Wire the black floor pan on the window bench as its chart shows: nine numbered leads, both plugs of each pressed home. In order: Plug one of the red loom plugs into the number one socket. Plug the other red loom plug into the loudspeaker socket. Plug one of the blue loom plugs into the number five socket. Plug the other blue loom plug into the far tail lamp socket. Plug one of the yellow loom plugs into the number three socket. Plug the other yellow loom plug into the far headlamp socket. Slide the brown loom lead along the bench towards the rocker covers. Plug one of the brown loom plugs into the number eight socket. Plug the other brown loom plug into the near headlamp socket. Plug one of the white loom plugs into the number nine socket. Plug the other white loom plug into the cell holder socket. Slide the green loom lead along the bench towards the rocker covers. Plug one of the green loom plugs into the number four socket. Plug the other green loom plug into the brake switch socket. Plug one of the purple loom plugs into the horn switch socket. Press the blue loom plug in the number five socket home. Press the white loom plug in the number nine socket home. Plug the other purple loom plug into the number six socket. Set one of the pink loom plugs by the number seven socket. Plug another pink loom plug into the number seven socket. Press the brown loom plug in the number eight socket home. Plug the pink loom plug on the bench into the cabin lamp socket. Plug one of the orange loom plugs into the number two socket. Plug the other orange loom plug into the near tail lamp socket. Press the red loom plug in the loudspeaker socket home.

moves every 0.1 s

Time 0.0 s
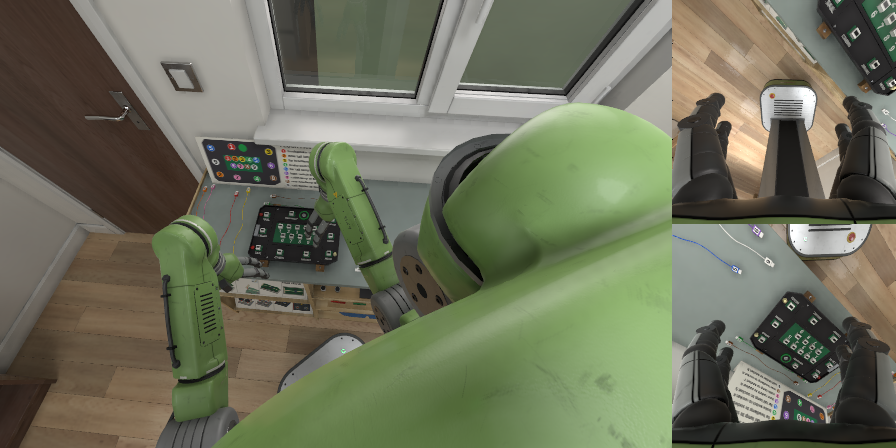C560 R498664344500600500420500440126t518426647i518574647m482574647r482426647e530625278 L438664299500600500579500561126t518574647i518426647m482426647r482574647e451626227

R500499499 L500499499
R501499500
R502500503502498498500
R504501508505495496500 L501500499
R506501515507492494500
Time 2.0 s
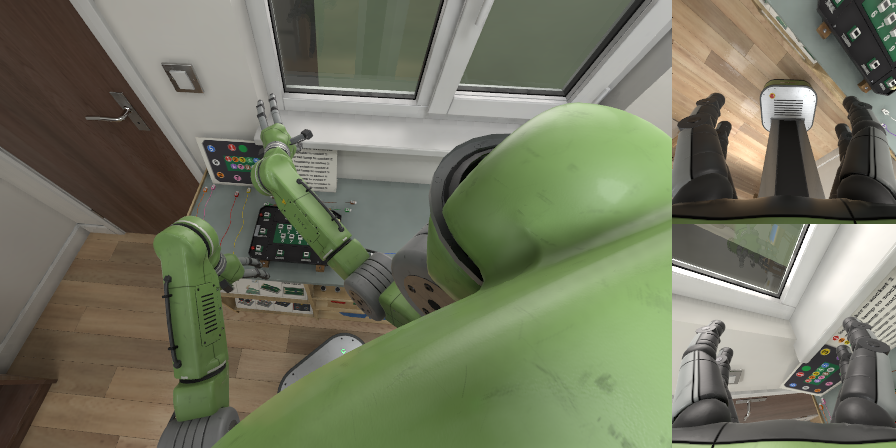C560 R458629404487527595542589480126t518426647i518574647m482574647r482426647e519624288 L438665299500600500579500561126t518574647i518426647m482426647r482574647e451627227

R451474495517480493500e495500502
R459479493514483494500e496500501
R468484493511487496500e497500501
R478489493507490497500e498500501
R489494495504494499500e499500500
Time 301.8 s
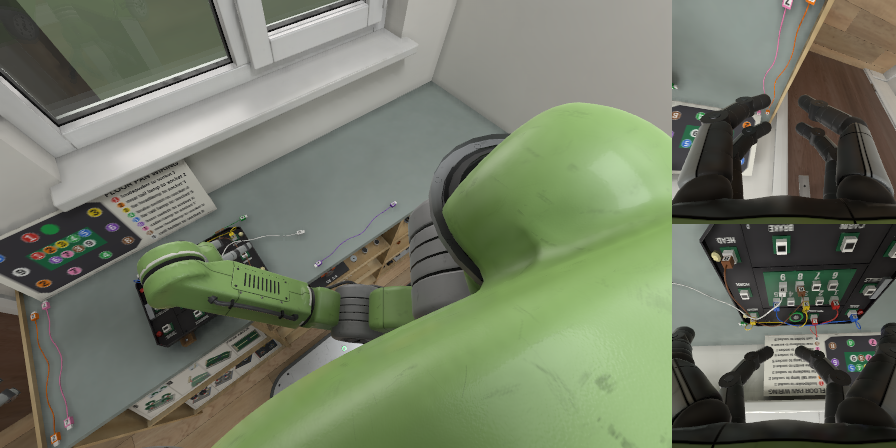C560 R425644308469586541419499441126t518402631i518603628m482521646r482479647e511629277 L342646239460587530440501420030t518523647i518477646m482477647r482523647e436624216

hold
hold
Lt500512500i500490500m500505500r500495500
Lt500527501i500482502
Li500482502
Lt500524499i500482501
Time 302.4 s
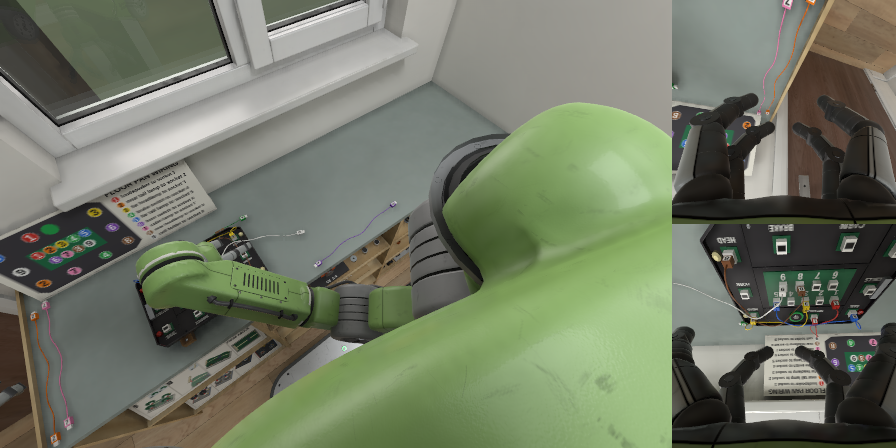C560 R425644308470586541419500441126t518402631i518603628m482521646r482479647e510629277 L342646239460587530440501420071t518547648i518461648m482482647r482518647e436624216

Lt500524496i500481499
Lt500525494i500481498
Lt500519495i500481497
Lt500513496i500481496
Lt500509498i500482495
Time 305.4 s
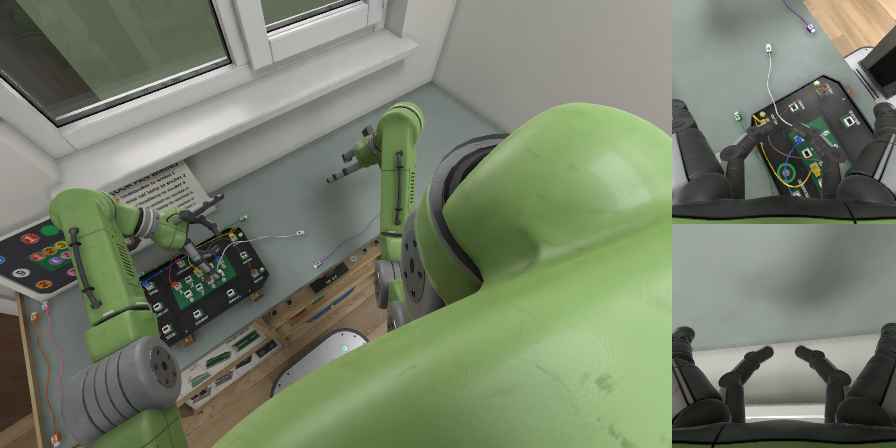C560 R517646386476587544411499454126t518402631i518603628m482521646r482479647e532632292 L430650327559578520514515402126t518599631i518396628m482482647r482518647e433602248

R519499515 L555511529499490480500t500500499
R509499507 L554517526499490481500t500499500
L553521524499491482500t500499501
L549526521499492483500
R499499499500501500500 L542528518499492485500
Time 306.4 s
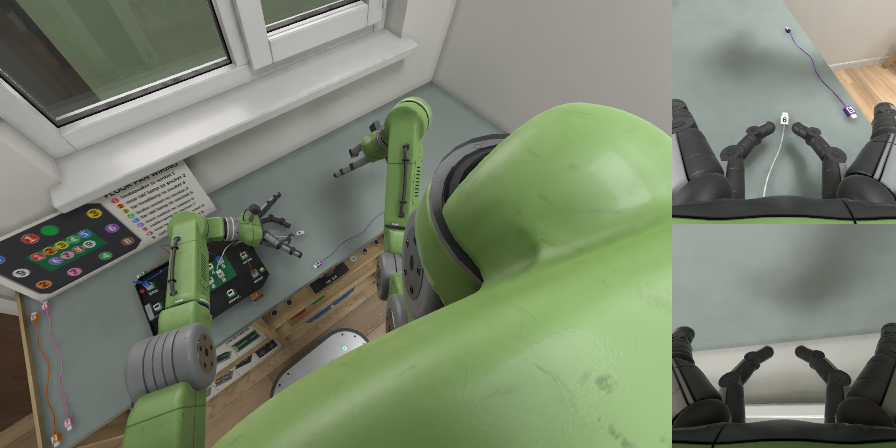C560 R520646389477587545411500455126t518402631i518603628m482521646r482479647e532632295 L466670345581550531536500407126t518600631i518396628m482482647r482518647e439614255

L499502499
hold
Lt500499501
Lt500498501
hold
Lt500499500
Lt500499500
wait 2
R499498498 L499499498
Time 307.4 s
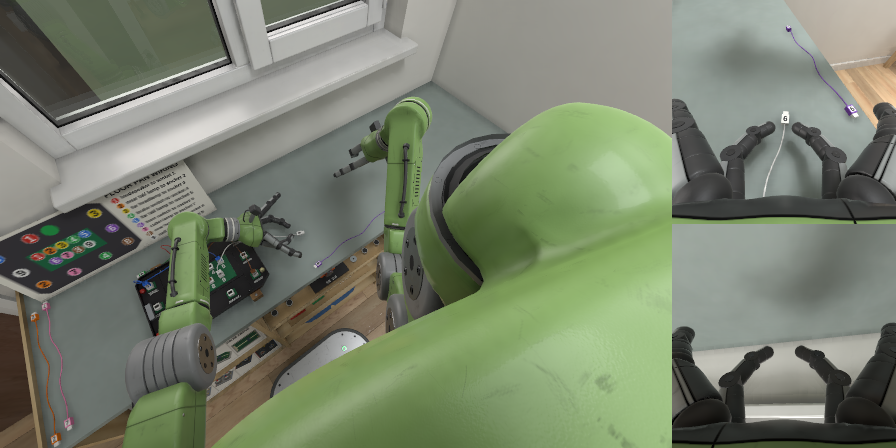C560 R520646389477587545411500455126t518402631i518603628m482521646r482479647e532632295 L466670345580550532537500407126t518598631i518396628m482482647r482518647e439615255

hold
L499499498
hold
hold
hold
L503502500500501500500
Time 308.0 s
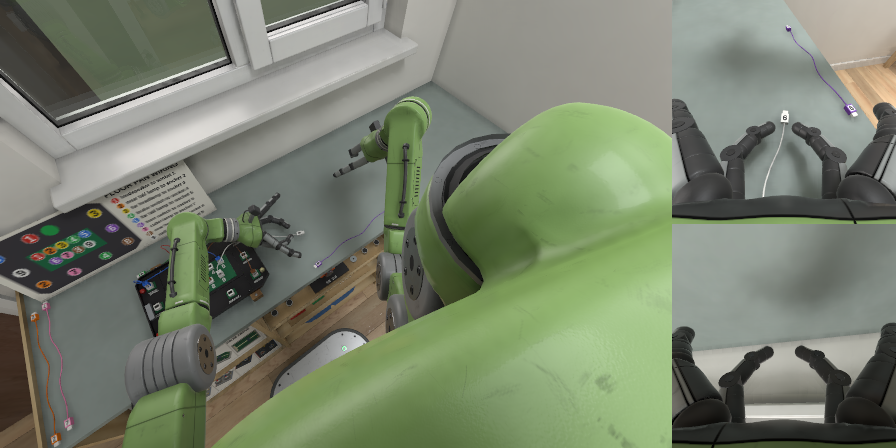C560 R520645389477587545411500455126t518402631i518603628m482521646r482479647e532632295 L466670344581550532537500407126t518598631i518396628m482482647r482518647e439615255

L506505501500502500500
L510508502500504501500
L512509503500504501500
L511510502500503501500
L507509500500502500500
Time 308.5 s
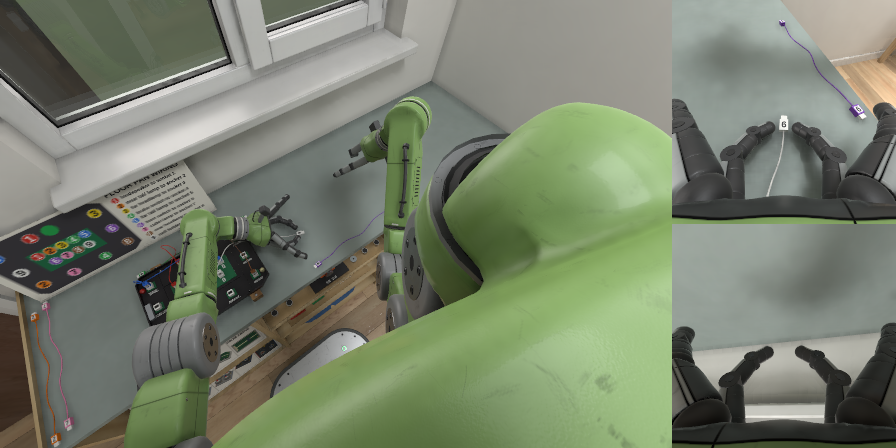C560 R520646389477587545411500455126t518402631i518603628m482521646r482479647e532632295 L471675346582551527531500405126t518598631i518396628m482482647r482518647e440615259

L503506499
L501504499
hold
hold
hold
Lm500514496r500486496
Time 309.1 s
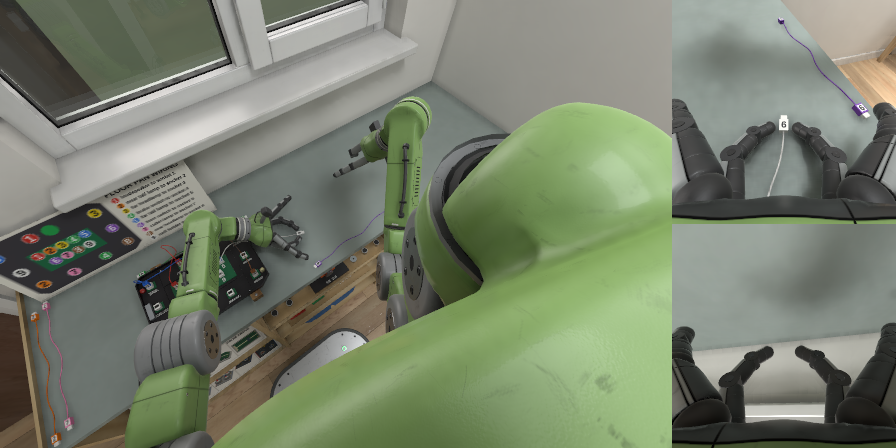C560 R520645389477587545411500455126t518402631i518603628m482521646r482479647e532632295 L471676346582551526531500405126t518598631i518396628m482482647r482518647e440615261

hold
Lr500487496
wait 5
Lm499509497
Lm499509497
hold
hold
L501497499
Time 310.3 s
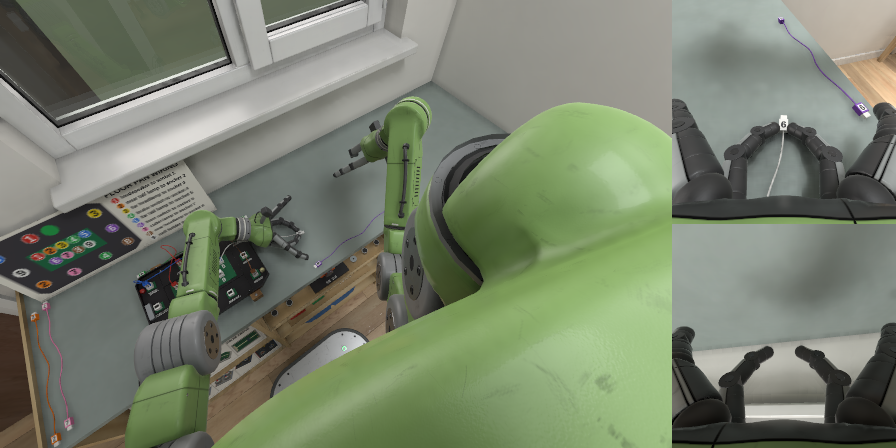C560 R520645389477587545411500455126t518402631i518603628m482521646r482479647e532632295 L471676346582551526531500405126t518598631i518396628m482488646r482512645e440615261

L500492498
L498483497501501501500
L496473495503501502500
L492462492505502505500
L488452489507504507500
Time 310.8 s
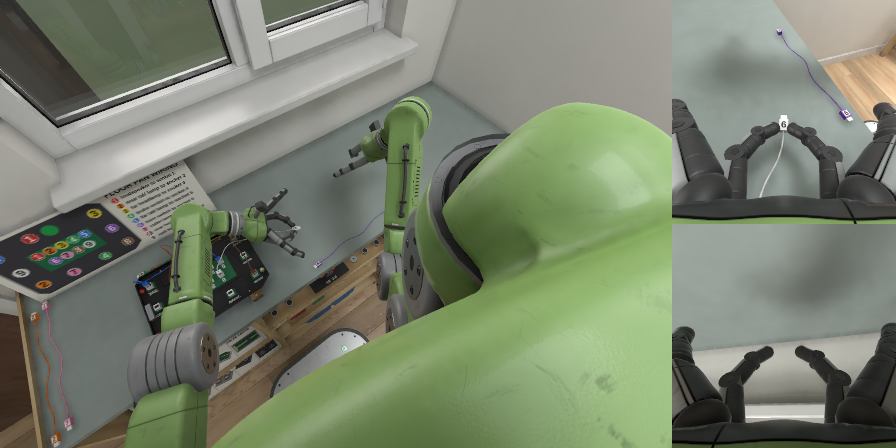C560 R520645389477587544411500455126t518402631i518603628m482521646r482479647e532632295 L469664344580554528529506404126t518598631i518396628m482488646r482512645e441613255

L484444486509505508500
L482441483511506510500
L479442481512507512500
L477444480512508513500e499491486
L475450478512509514500
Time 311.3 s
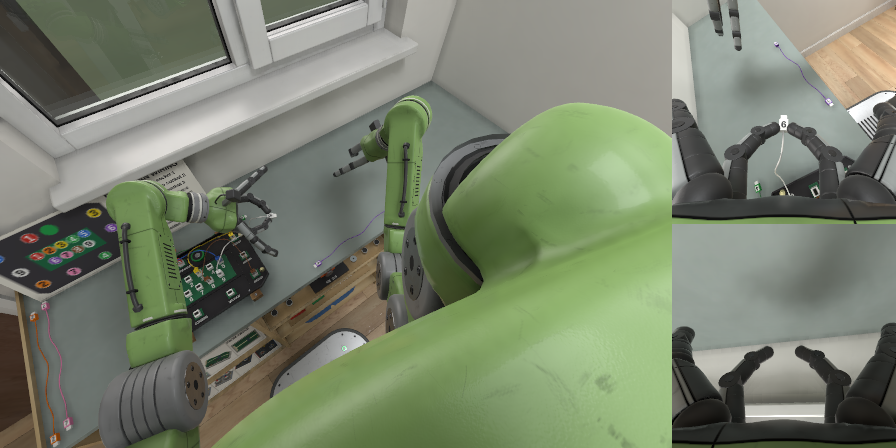C560 R520644389477587544411500455126t518402631i518603628m482521646r482479647e532631296 L457632334569565532513533406126t518598631i518396628m482488646r482512645e442604243

L472457476513509516500
L469466474513510519500
L466477472513511521500
L464486470513511522500
L463493470512511523500
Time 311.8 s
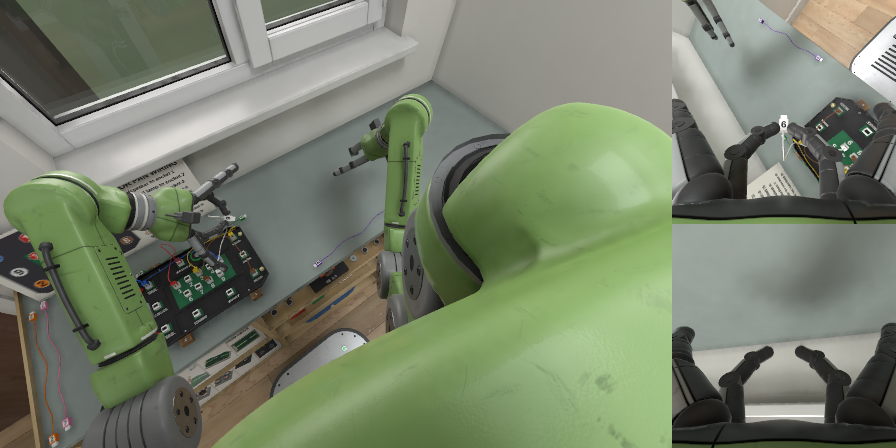C560 R520644389477587544411500455126t518402631i518603628m482521646r482479647e532631296 L441621322551577538485552416126t518598631i518396628m482488646r482512645e442604236

L463498470510511524500
L462502470508511524500
L461505470507510525500
L460507470505510526500
L460511469503510526500
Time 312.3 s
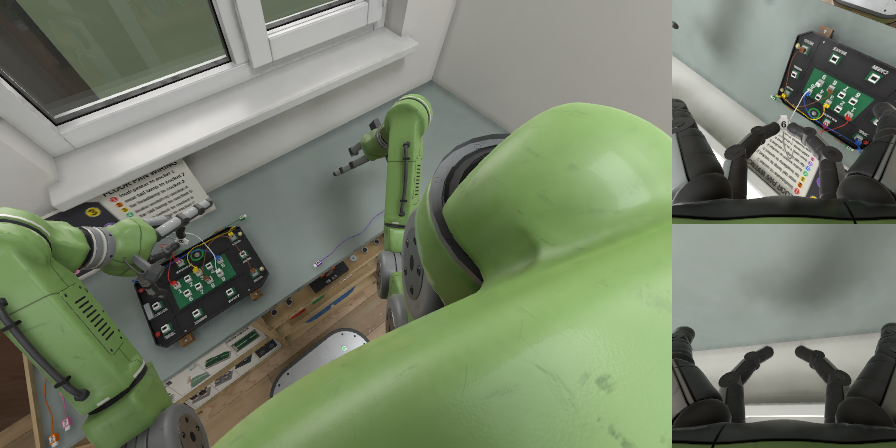C560 R520644389477587545411500455126t518402631i518603628m482521646r482479647e532631296 L421623307522588543448548429126t518598631i518396628m482488646r482512645e444609228

L459516469502509526500
L459524470500508526500
L459531471498508526500
L461539472497507524500
L463544473496506522500
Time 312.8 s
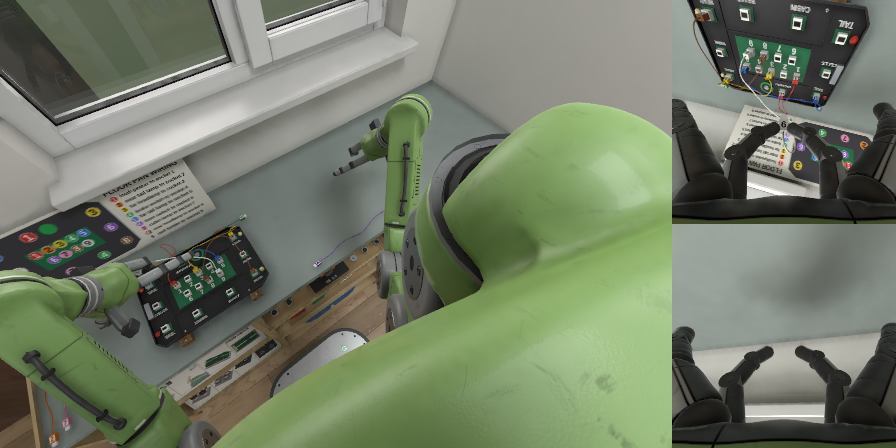C560 R520644389477587545411500455126t518402631i518603628m482521646r482479647e532631296 L400638292489590542424519438126t518598631i518396628m482488646r482512645e448625221

L469542477495504519500
L476536482496503516500
L484526488497502511500
L490516492498501506500
L496508496499500503500
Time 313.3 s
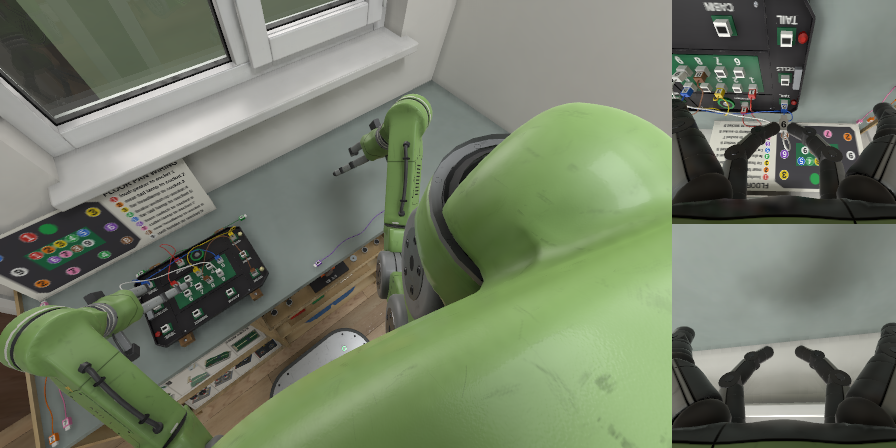C560 R520644389477587545411500455126t518402631i518603628m482521646r482479647e532631296 L390652285473589537419500441126t518598631i518396628m482488646r482512645e453636215

hold
hold
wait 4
L500500500
hold
hold
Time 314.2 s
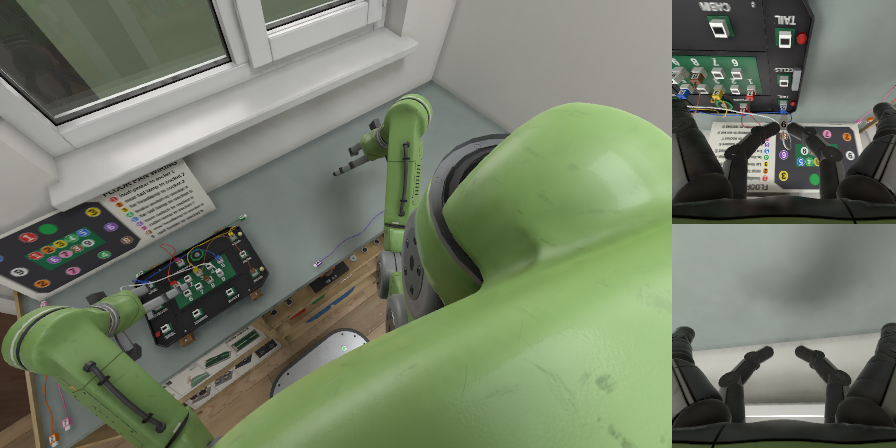C560 R520644389477587545411500455126t518402631i518603628m482521646r482479647e532631296 L390652286472589537419499441126t518598631i518396628m482488646r482512645e454636215

hold
L501504499502499500500
L501510499503497500500
L501519498504496501500
L501524499504496501500
L501527499
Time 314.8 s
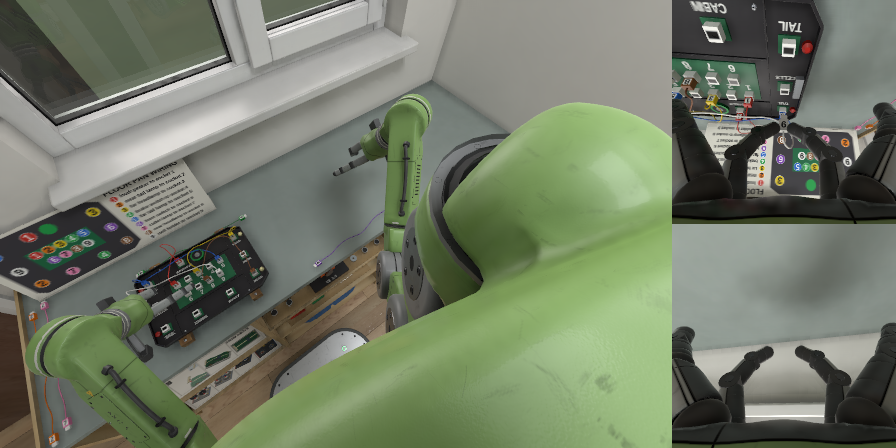C560 R520644389477587545411500455126t518402631i518603628m482521646r482479647e532631296 L390659286470587540422502437126t518598631i518396628m482488646r482512645e458638211

L501525499
L501519499
L501511499
hold
hold
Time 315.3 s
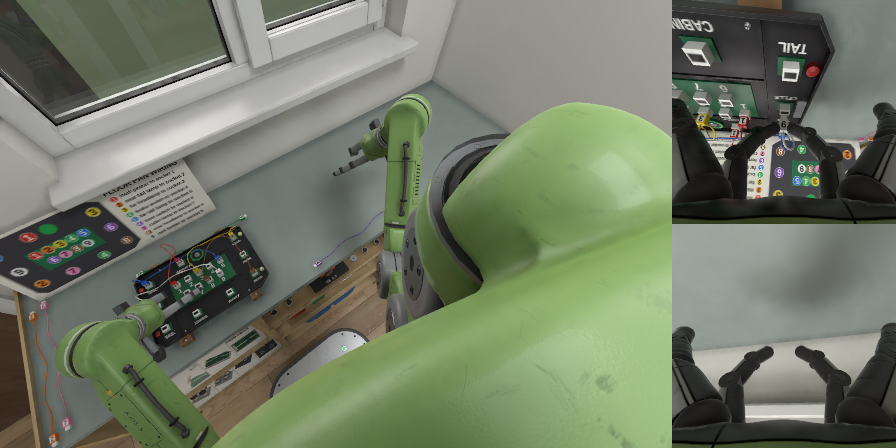C560 R520644389477587545411500455126t518402631i518603628m482521646r482479647e532631296 L390668286469586540423502437126t518598631i518396628m482488646r482512645e460639208

hold
L500500499
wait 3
L500500498500501500500
L500500498500502500500
L500501498499502500500
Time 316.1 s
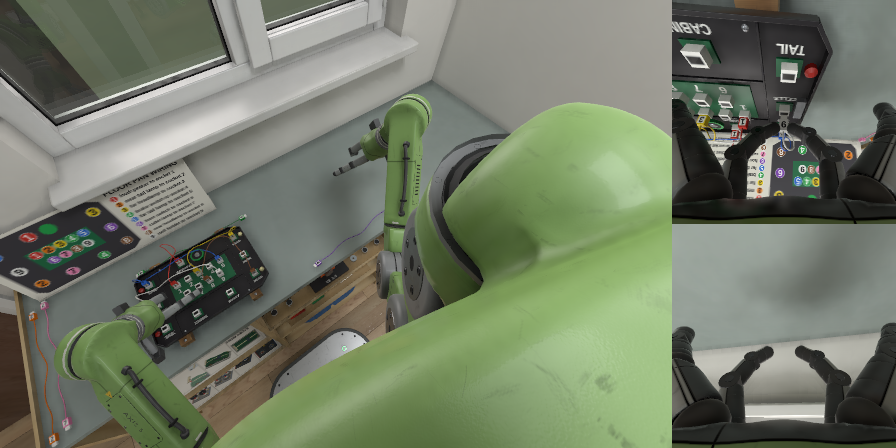C560 R520644389477587545411500455126t518402631i518603628m482521646r482479647e532631296 L390668286470586541422502438126t518598631i518396628m482488646r482512645e460639208

L500502498499502501500
L500503499
L500504499500501500500
L500504499
L500504499
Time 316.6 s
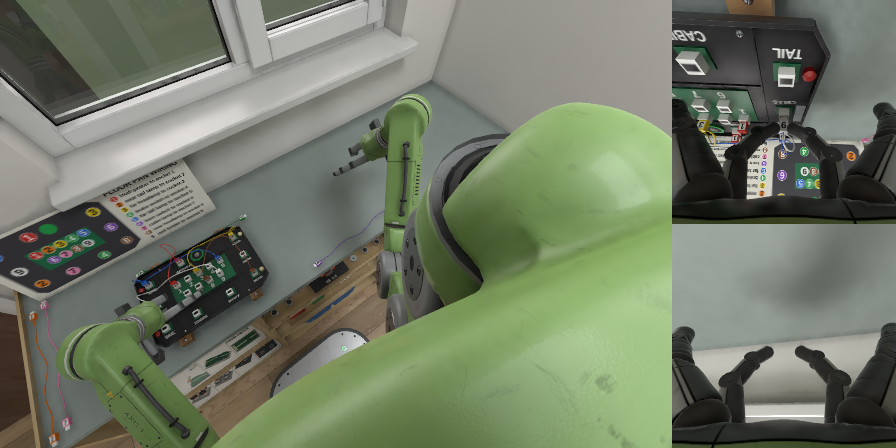C560 R520644389477587545411500455126t518402631i518603628m482521646r482479647e532631296 L390669285470586541420501440126t518598631i518396628m482488646r482512645e460639208

hold
hold
hold
L500503499
L500504499
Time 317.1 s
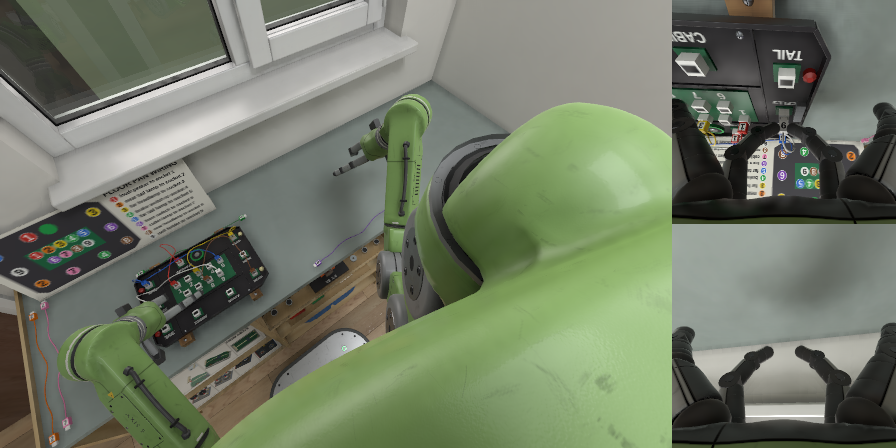C560 R520644389477587545411500455126t518402631i518603628m482521646r482479647e532631296 L390670285470586541420501440126t518598631i518396628m482488646r482511645e460639208

L500505499
L499506499
hold
hold
hold
L500502499
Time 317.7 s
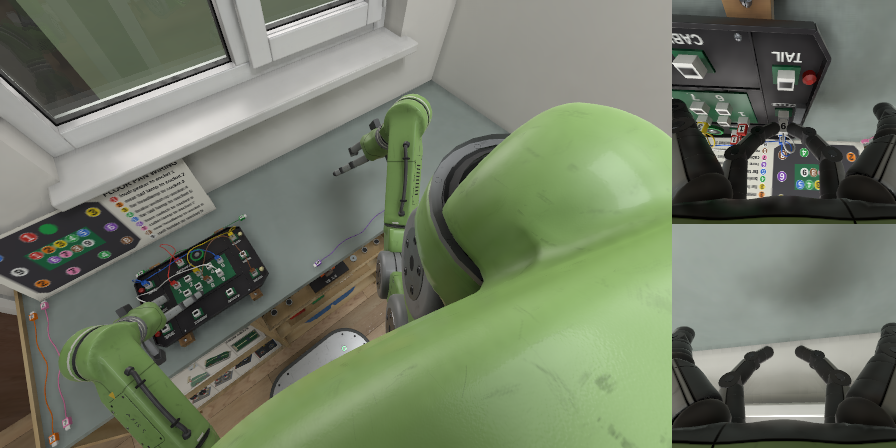C560 R520644389477587545411500455126t518402631i518603628m482521646r482479647e532631296 L389670285470586541420501440126t518598631i518396628m482488646r482511645e460639208

L500501499500500500500
hold
hold
Lm500494500r500504500
Lm500491499r500507500
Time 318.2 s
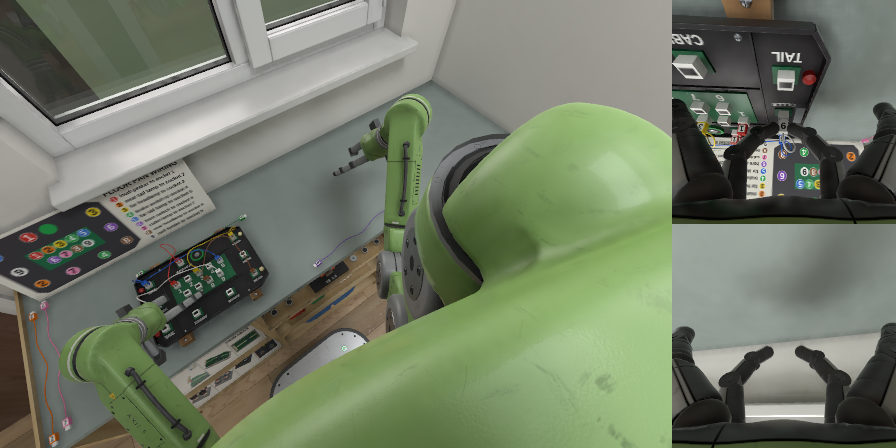C560 R520644389477587545411500455126t518402631i518603628m482521646r482479647e532631296 L390670285470586541420501440126t518598631i518396628m482486645r482513645e461639208

Lr500509499
Lm500494500r500506500
Lm500500501r500500501
L501499499m500503501r500496502
Lm500504501
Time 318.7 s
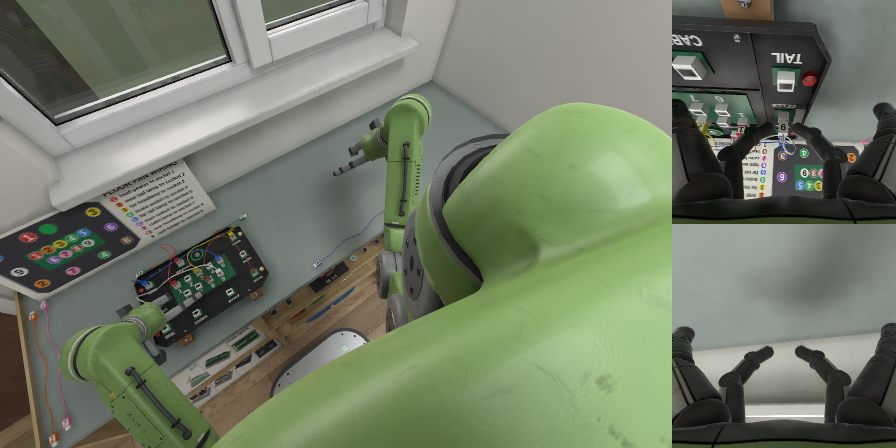C560 R520644389477587545411500455126t518402631i518603628m482521646r482479647e532631296 L390671285470586541420501440126t518598631i518396628m482481646r482517646e461639207

Lm500503501
hold
hold
L500498499
L500496499
L499494500500501500500
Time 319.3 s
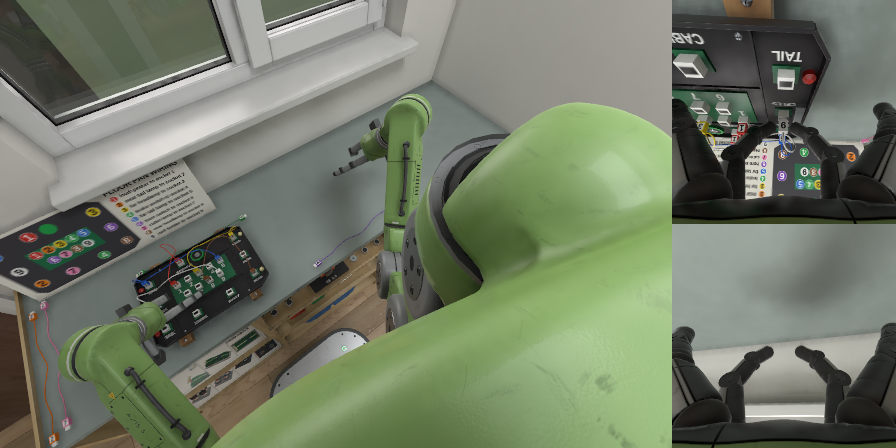C560 R520644389477587545411500455126t518402631i518603628m482521646r482479647e532631296 L390670285470586541420501440126t518598631i518396628m482483647r482515646e461639208

L499493500
L499493500500501501500
L499495499
L500497499
hold
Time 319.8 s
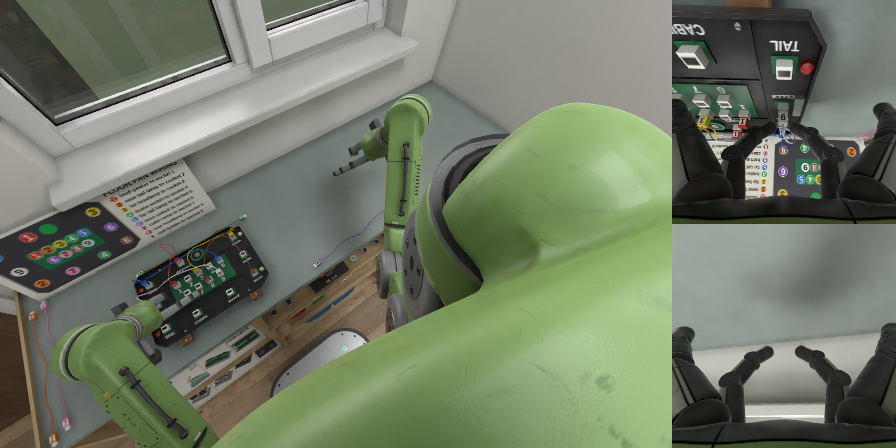C560 R520644389477587545411500455126t518402631i518603628m482521646r482479647e532631296 L389667286470586541420500441126t518598631i518396628m482483647r482515646e460639208

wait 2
Lm500511499r500491499
hold
Lm500509499
Lm500505499
Lm500506498r500496499
Lm500508497r500494498
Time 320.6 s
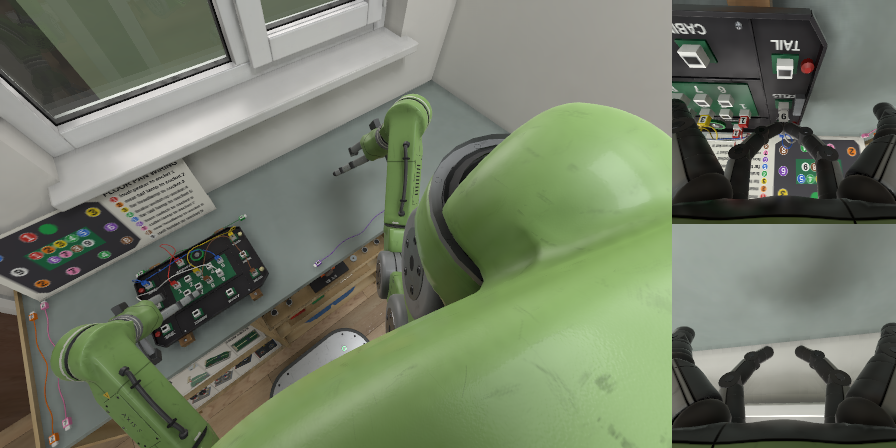C560 R520644389477587545411500455126t518402631i518603628m482521646r482479647e532631296 L389667286470586541420500441126t518598631i518396628m482492646r482508646e460639208

Lm500509496r500493498
Lm500510496r500491497
Lm500511495r500490496
Lm500512494r500488495
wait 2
L500502500
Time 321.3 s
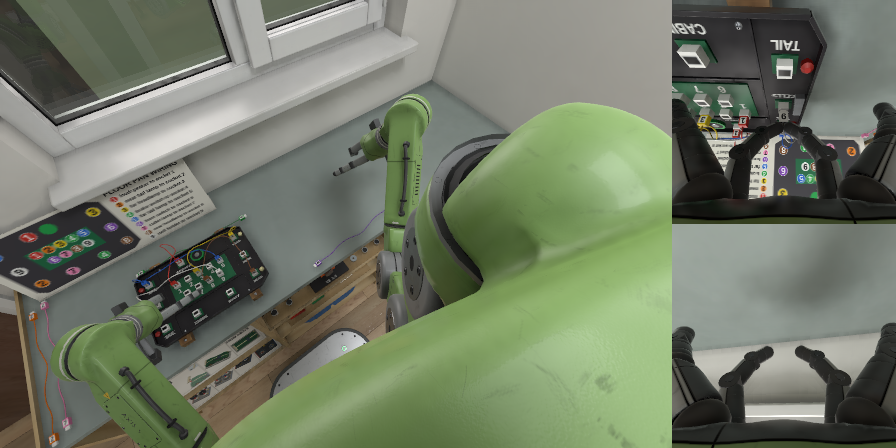C560 R520644389477587545411500455126t518402631i518603628m482521646r482479647e532631296 L389667286470586541420500441126t518598631i518396628m482492646r482508646e460639208

L500503500
L501506500m500502499r500498498
L501508499m500503498r500497497
L501510499m500505498r500495497
L500508499m500506498r500493497
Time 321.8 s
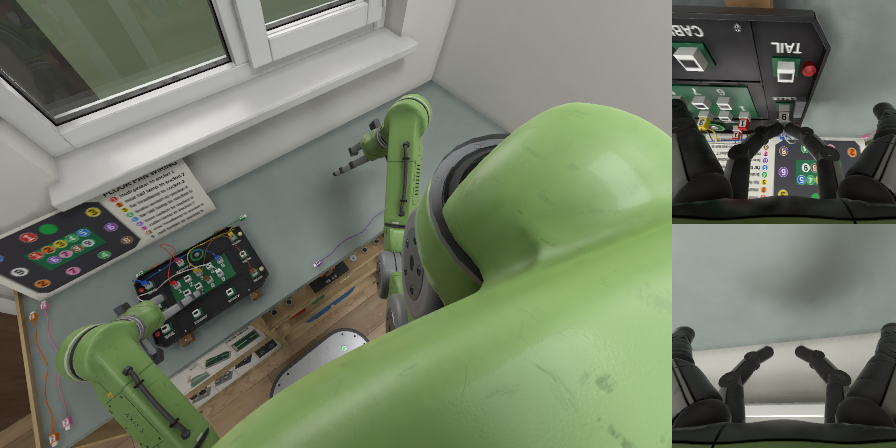C560 R520644389477587545411500455126t518402631i518603628m482521646r482479647e532631296 L389668286469585542420500441126t518598631i518396628m482492645r482508645e460639208

L500508499m500507498r500491497
Lm500509498r500489498
hold
hold
hold
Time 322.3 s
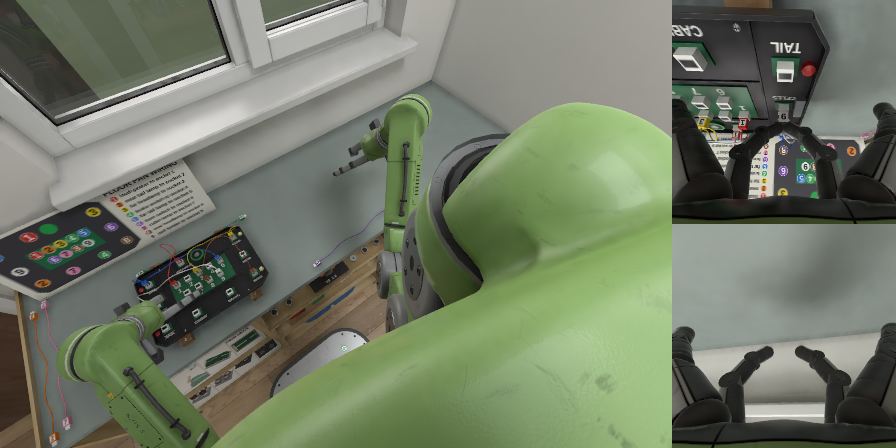C560 R519644389477586545411500455126t518402631i518603628m482521646r482479647e532631297 L389668286469585542420500441126t518598631i518396628m482492646r482507646e460639208

L501506499
L501503499
L500501499
L500499499m500502498r500498498
L500498499500500499500m500504497r500498497
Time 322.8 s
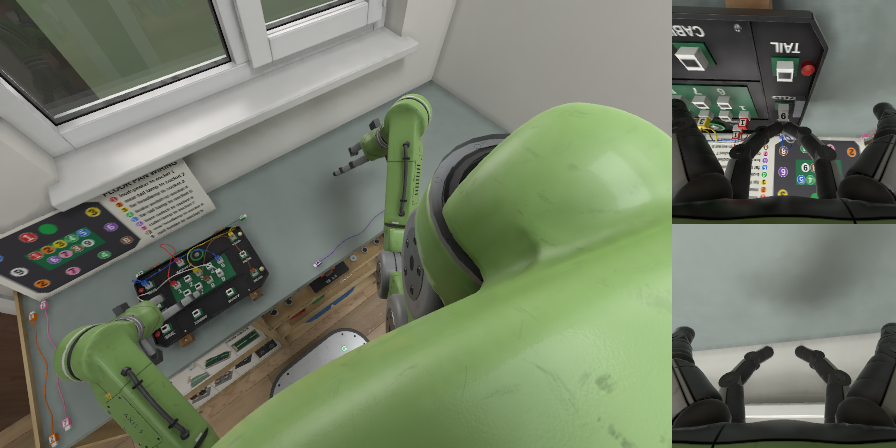C560 R520644389477587545411500455126t518402631i518603628m482521646r482479647e532631296 L389668286470586541420500441126t518598631i518396628m482492647r482507647e460639208

Lm500504496r500499497
Lm500506495r500497496
Lm500508495r500495497
Lm500510496r500493497
hold
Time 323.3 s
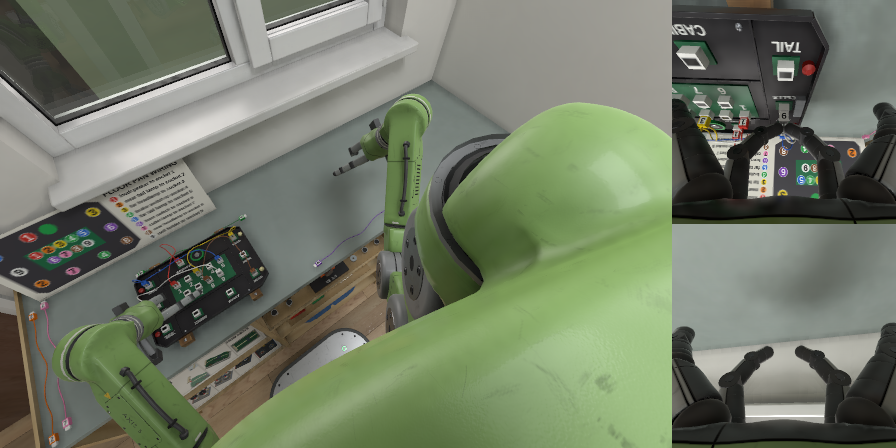C560 R520644389477587545411500455126t518402631i518603628m482521646r482479647e532631296 L389668286470586542420501440126t518598631i518396628m482492645r482508645e460639208

hold
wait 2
Lm500492498r500508498
hold
hold
L500499499m500488501r500512501
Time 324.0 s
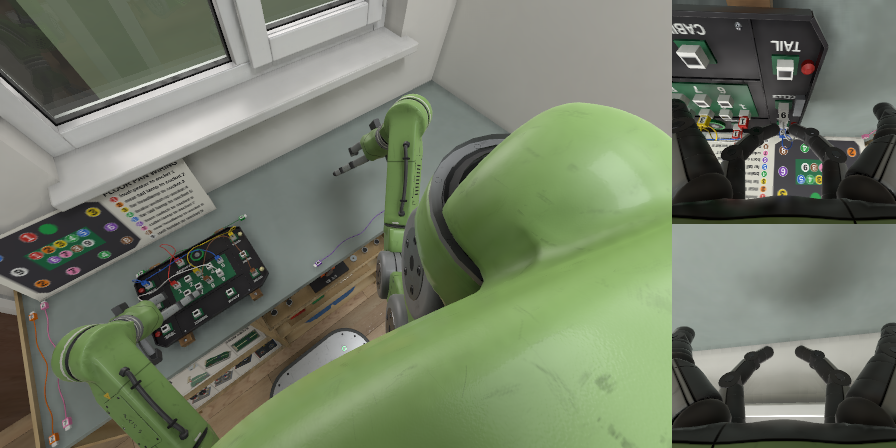C560 R520644389477587545411500455126t518402631i518603628m482521646r482479647e532631296 L389667286470586542420501440126t518598631i518396628m482486643r482515643e460639208

Lm500492503r500507503
hold
Lr500501502
Lm500500501
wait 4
L501500499
hold
hold
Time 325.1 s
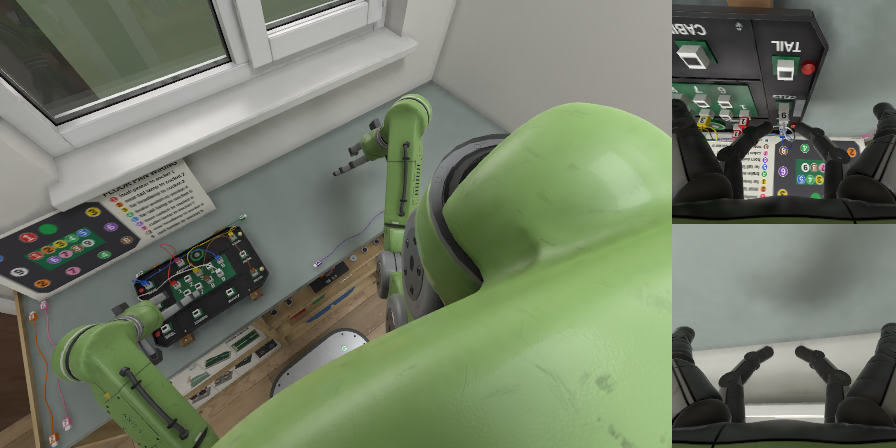C560 R520644389477587545411500455126t518402631i518603628m482521646r482479647e532631296 L389667286470586542420501440126t518598631i518396628m482479646r482522646e460639208

hold
L500492499
L500481499
L500462499
L500448500
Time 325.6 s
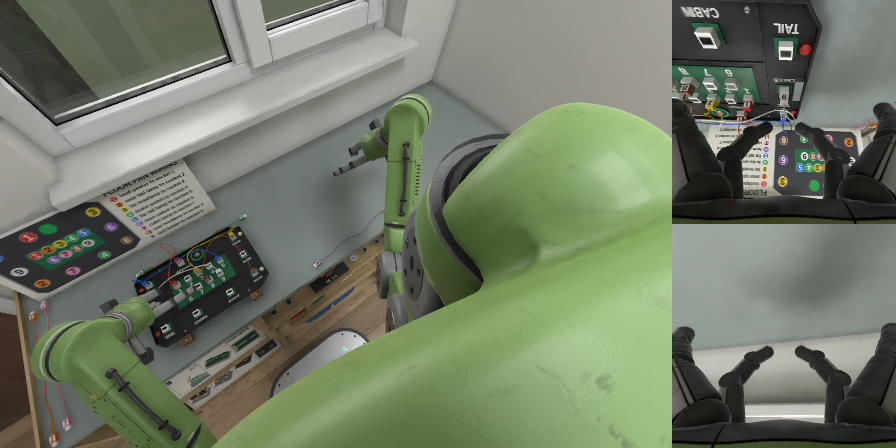C560 R520644389477587545411500455126t518402631i518603628m482521646r482479647e532631296 L390657286470586542420501440126t518598631i518396628m482479646r482522646e458638210

L500448500
L500459500
L499477499
L499491499
hold
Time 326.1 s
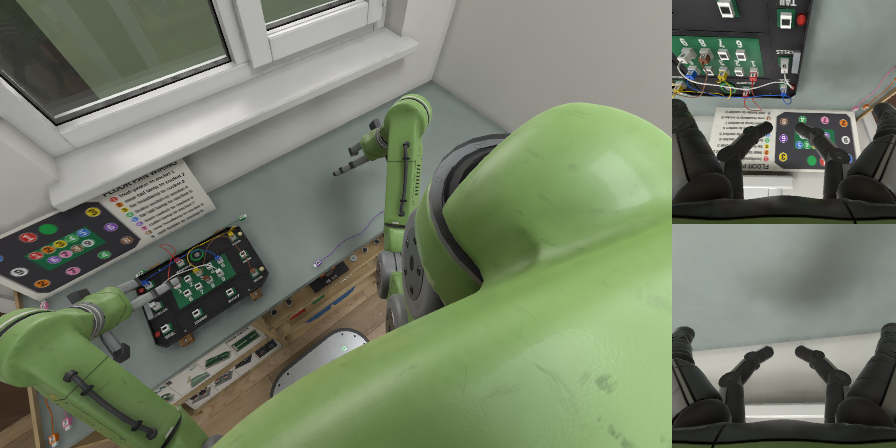C560 R520644389477587545411500455126t518402631i518603628m482521646r482479647e532631296 L389643286470586542420501440126t518598631i518396628m482479646r482522646e453634215

L501499499500500501500
L501500499
hold
R499499499t500516511i500470518m500502501r500498500 L499500499
R497500499499502501500t500534516i500462519 L494500496
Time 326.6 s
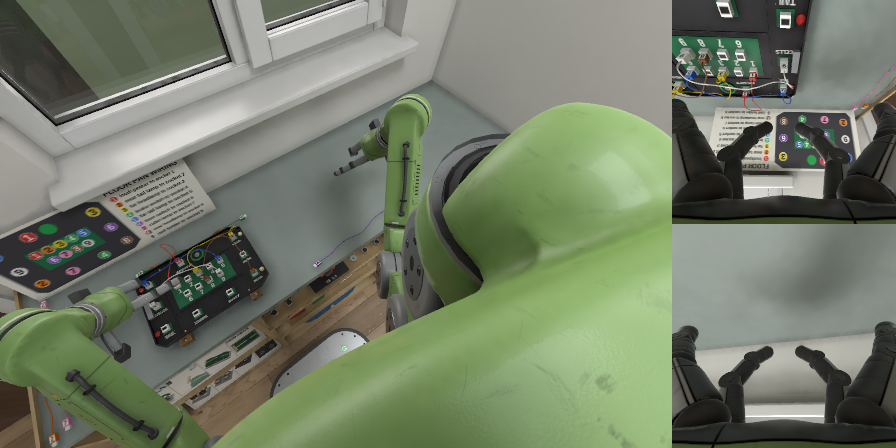C560 R519644389477587545411500455126t518409636i518592637m482522647r482478647e532631296 L389643286469586542420500440126t518598631i518396628m482479646r482522646e453634215

R493501499498506503500t500536514i500463515m500502500 L487500491500499499500
R487502500496511506500t500526506i500478505 L477500483500497499500
R481503500495515508500t500517501i500486501 L467500477500496500500
R477504501493518510500t500514500i500487500 L457502472499495500500
R473504502492521512500t500515500i500488500 L451502468499493500500
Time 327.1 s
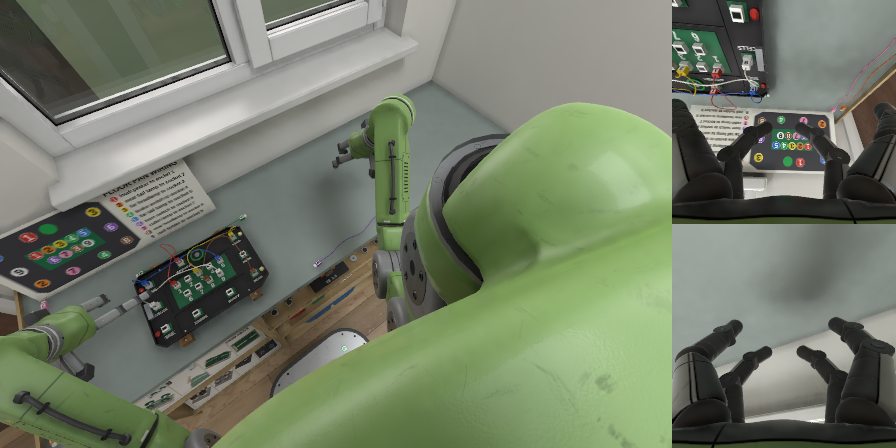C560 R511646390476588542404484479091t518449647i518555646m482523646r482477647e530630297 L373644275468586539423501436126t518598631i518396628m482479646r482522646e449633218

R471505502492523513500t500515500i500488500 L448502466499493500500
R470505500492523513500t500513500i500487500 L449502466499493500500
R471504499492523512500t500512500i500488500 L454501468499494501500
R471504498491524512500t500512500i500488500 L461501473499494501500
R471503498491524512500t500512500i500488500 L472500480
